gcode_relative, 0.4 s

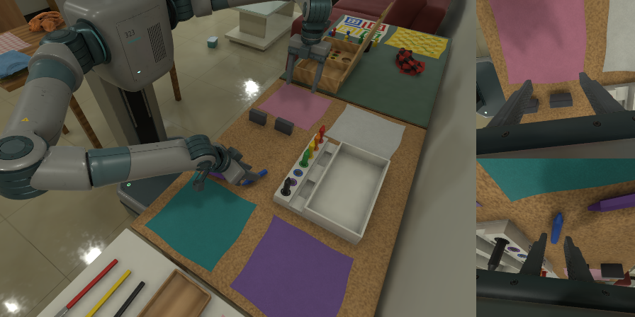R 642 -123 46, 24 60 -77, -93 36 0, 33. L 616 260 149, 0 0 -100, 100 1 0, 89. Base. Camera 891 -577 711, -36 55 -76, 83 55 0

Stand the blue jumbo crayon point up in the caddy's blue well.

T1 G91 G1 X1.1 Y1.5 Z-14.8 A0.1 B0.2 C-0.1 S32.8
